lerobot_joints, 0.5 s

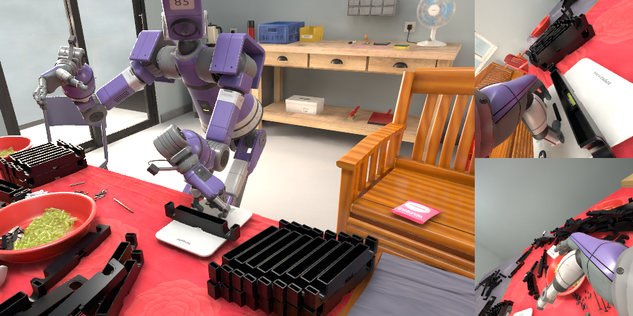R joints 76 39 -12 126 -123 75 -88, 552 -103 323, 24 89 -38, 95 -29 -9, 96, tips 15 -12 123, 21 106 124, 4 106 125, -13 107 122. L joints 63 -2 11 97 -51 -115 51, 498 350 28, -14 1 -99, -1 -100 -1, 31, tips 15 -15 107, 16 -79 108, 6 -43 74, -10 -41 66. Torso joints 303. Camera 1169 872 557, -77 -50 -40, -53 85 -3
{"right_j1.pos": 75.7, "right_j2.pos": 38.8, "right_j3.pos": -12.3, "right_j4.pos": 125.7, "right_j5.pos": -122.7, "right_j6.pos": 74.5, "right_j7.pos": -87.8, "right_grip.pos": 100, "right_thumb_x.pos": 14.9, "right_thumb_y.pos": -12.0, "right_thumb_z.pos": 123.1, "right_index_x.pos": 21.1, "right_index_y.pos": 105.6, "right_index_z.pos": 124.2, "right_middle_x.pos": 3.9, "right_middle_y.pos": 106.3, "right_middle_z.pos": 125.3, "right_ring_x.pos": -12.6, "right_ring_y.pos": 106.7, "right_ring_z.pos": 121.6, "left_j1.pos": 63.3, "left_j2.pos": -1.9, "left_j3.pos": 10.9, "left_j4.pos": 97.2, "left_j5.pos": -51.2, "left_j6.pos": -114.6, "left_j7.pos": 50.9, "left_grip.pos": 33, "left_thumb_x.pos": 15.5, "left_thumb_y.pos": -15.0, "left_thumb_z.pos": 107.2, "left_index_x.pos": 15.7, "left_index_y.pos": -79.0, "left_index_z.pos": 107.7, "left_middle_x.pos": 6.3, "left_middle_y.pos": -43.5, "left_middle_z.pos": 73.9, "left_ring_x.pos": -9.9, "left_ring_y.pos": -40.5, "left_ring_z.pos": 65.7, "t1.pos": 303.3}

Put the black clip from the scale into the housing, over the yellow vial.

{"right_j1.pos": 75.6, "right_j2.pos": 38.8, "right_j3.pos": -12.3, "right_j4.pos": 125.7, "right_j5.pos": -122.7, "right_j6.pos": 74.4, "right_j7.pos": -87.8, "right_grip.pos": 100, "right_thumb_x.pos": 14.9, "right_thumb_y.pos": -12.0, "right_thumb_z.pos": 123.1, "right_index_x.pos": 21.1, "right_index_y.pos": 105.6, "right_index_z.pos": 124.3, "right_middle_x.pos": 3.9, "right_middle_y.pos": 106.3, "right_middle_z.pos": 125.3, "right_ring_x.pos": -12.6, "right_ring_y.pos": 106.7, "right_ring_z.pos": 121.6, "left_j1.pos": 61.8, "left_j2.pos": -1.1, "left_j3.pos": 10.3, "left_j4.pos": 96.3, "left_j5.pos": -49.2, "left_j6.pos": -113.8, "left_j7.pos": 53.3, "left_grip.pos": 32, "left_thumb_x.pos": 15.4, "left_thumb_y.pos": -15.3, "left_thumb_z.pos": 107.1, "left_index_x.pos": 15.7, "left_index_y.pos": -78.6, "left_index_z.pos": 107.7, "left_middle_x.pos": 6.3, "left_middle_y.pos": -43.4, "left_middle_z.pos": 73.5, "left_ring_x.pos": -9.9, "left_ring_y.pos": -40.8, "left_ring_z.pos": 65.5, "t1.pos": 303.7}
